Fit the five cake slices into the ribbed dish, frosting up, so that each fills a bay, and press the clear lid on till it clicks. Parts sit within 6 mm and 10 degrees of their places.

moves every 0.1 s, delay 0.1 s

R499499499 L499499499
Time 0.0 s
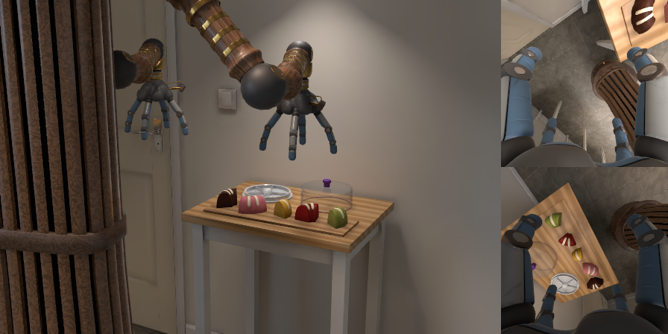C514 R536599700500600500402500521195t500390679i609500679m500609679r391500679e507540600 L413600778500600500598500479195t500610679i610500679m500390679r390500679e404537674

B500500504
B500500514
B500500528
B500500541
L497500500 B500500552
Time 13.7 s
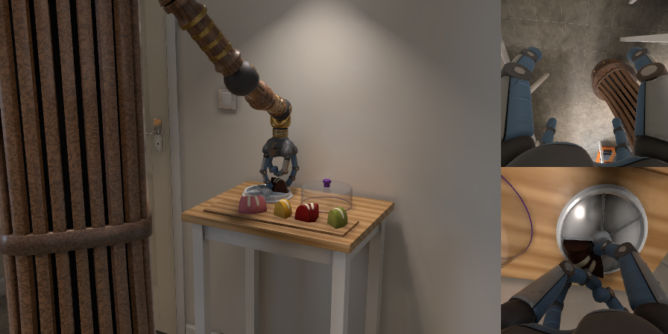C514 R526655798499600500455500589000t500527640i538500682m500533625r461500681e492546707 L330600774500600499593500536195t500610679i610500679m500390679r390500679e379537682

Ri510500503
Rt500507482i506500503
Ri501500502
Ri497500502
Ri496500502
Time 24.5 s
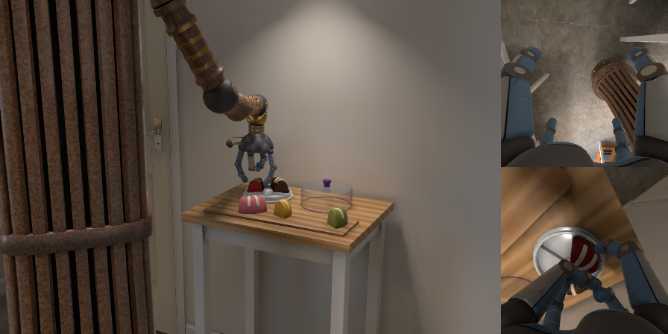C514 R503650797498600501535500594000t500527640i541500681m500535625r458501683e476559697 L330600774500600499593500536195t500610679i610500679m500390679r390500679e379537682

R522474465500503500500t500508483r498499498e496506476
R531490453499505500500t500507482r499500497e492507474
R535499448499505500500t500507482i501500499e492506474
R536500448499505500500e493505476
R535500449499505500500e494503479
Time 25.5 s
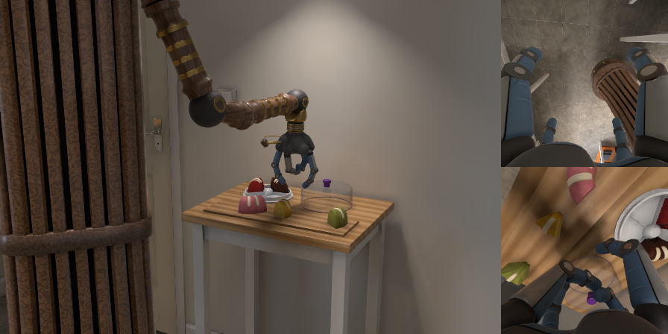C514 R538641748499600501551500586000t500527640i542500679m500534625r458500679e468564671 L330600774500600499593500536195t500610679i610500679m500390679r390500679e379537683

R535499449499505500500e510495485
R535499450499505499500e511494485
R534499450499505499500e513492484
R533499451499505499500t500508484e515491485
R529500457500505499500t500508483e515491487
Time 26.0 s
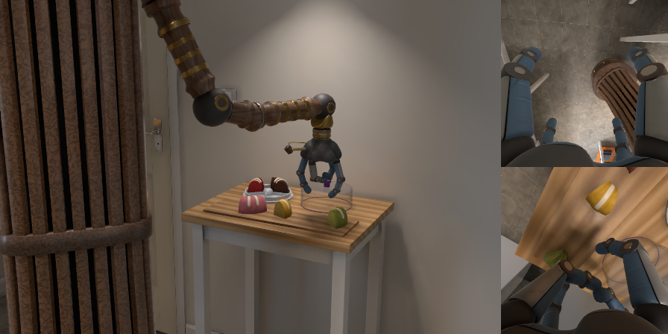C514 R558641721499600500559500581000t500527640i542500679m500534625r458500679e472562662 L330600774500600499593500536195t500610679i610500679m500390679r390500679e379537683

R524502464500504500500t500507482e513492490
R516505474t500507482
R510507484500502499500
R504506492
R501503496
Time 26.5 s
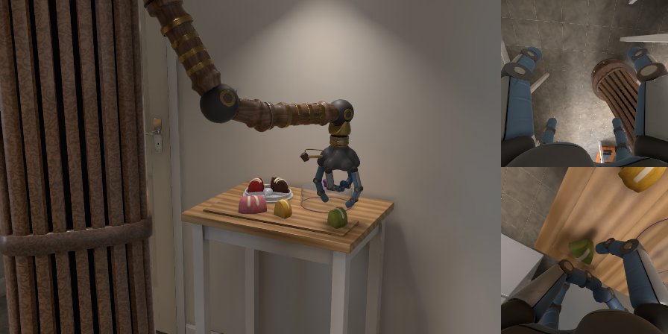C514 R569644707500600501564500577000t500527640i542500679m500534625r458500679e478559657 L330600774500600499593500536195t500610679i610500679m500390679r390500679e379537683

Rt500508484
Rt500508483
Rt500508482
hold
R499501499
R499507499
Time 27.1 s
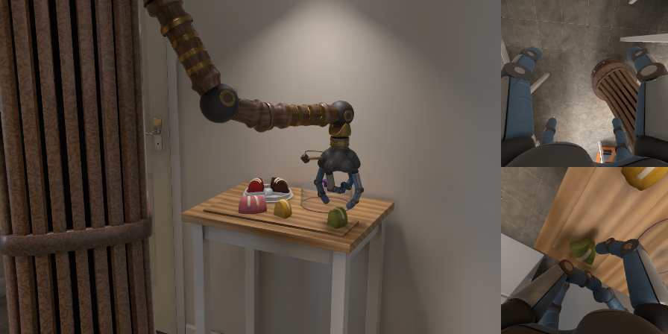C514 R569645706500600500564500577000t500527640i542500679m500535625r458500679e478559657 L330600774500600499593500536195t500610679i610500679m500390679r390500679e379537683

R499513499
R499518499499500500500t500508484
R499519499
R499513498500500500500t500508482
R499506498t500507482
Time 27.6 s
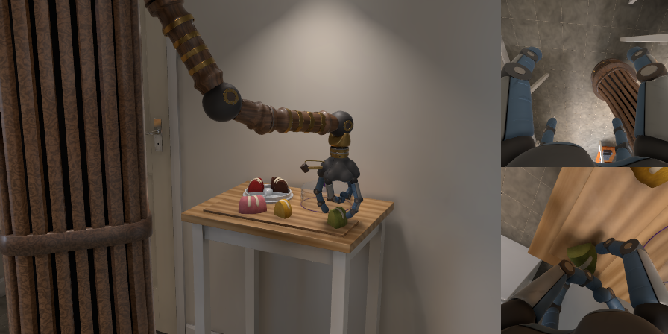C514 R569654706500600499564501577000t500527640i542500679m500534625r458500679e479558658 L330600774500600499593500536195t500610679i610500679m500390679r390500679e379537683

hold
hold
R499499499
Rt500508484
Rt500508483
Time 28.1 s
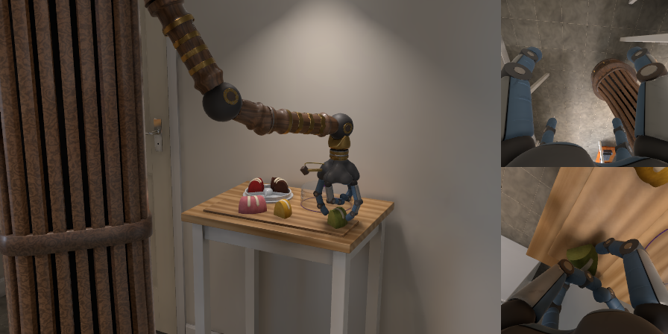C514 R569655706500600500564501577000t500526640i542500679m500534625r458500679e479558658 L330600774500600499593500536195t500610679i610500679m500390679r390500679e379537683

Rt500508482
Ri492500501r508500501
hold
Ri492500501r508500501
Ri492500501r508500501
Rt500508484i491500500r509500500
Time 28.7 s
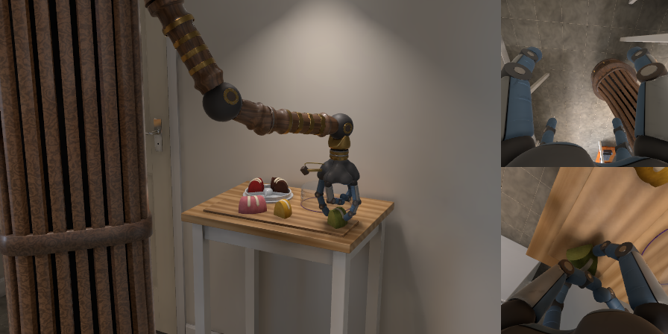C514 R569655706500600500564501577000t500527640i534500680m500535625r465500680e479558658 L330600774500600499593500536195t500610679i610500679m500390679r390500679e379537683

Rt500508483i490500499r510500499
Rt500508482i489500498r511499498
Ri487500497r512499497
Rr512499497
Ri488500496
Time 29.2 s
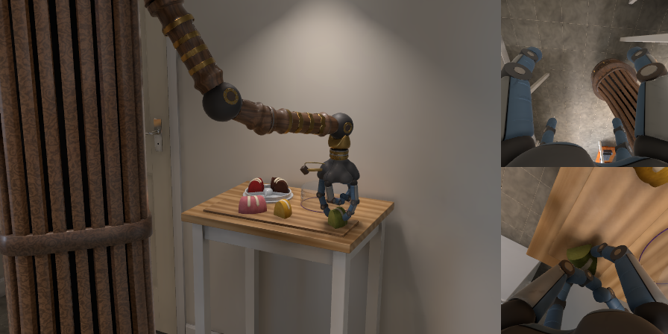C514 R569654706500600500564500577000t500527640i530500683m500534625r469500682e479558658 L330600774500600499593500536195t500610679i610500679m500390679r390500679e379537683

hold
hold
R499495498
R499487498
R499474499e498500498
R496464502500502500500e497501498
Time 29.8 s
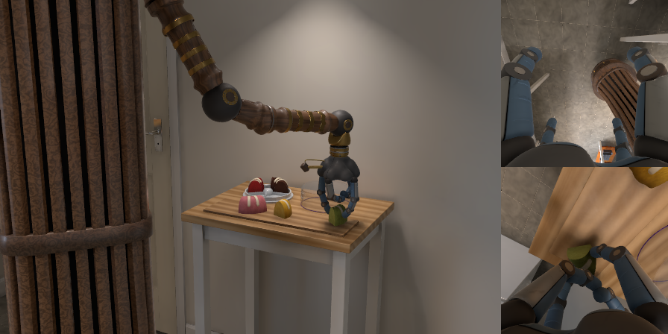C514 R569651706500600499564501577000t500527640i529500682m500534625r471499683e479558658 L330600774500600499593500536195t500610679i610500679m500390679r390500679e379537683

R485465516500510500500e491505505
R473472531500520501500e485510515
R463484544500527501500e481513523
R458495550500531501500e478513527
R456500552500533500500
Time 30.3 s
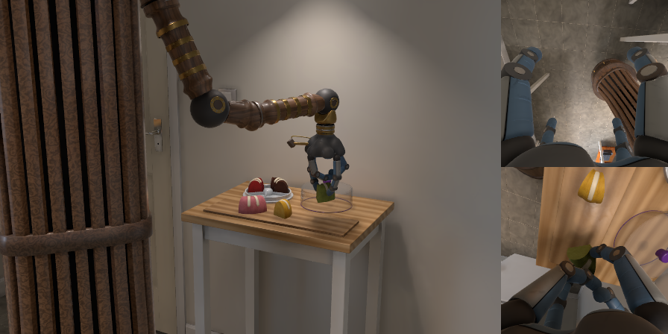C514 R556637721500600500585500553000t500527640i528500682m500534625r471499683e470563662 L330600774500600500593500536195t500610679i610500679m500390679r390500679e379537683

R457499551500533500500
R457499551500532500500
R457499551500532501500e488504522
R457499551501533501500
R457498551501533500500
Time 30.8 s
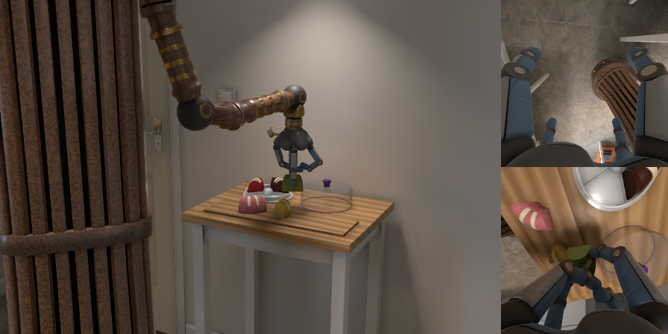C514 R533637750499600500600501493000t500527640i528500682m500534625r471499683e459568676 L330600774500600500593500536195t500610679i610500679m500390679r390500679e379537683

R458498549501532500500
R460499547501530500500
R465499542501527500500e505497518
R470499536501523501500e508496516
R477502526501517501500e512496510
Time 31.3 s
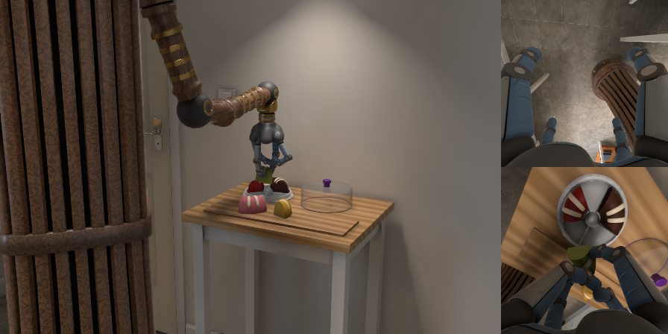C514 R511637776500600500581500441000t500527640i528500682m500534625r471499683e458568685 L330600774500600499593500536195t500610679i610500679m500390679r390500679e379537682

R485504516501512500500e510496506
R492503507501507500500
R497501502
hold
hold
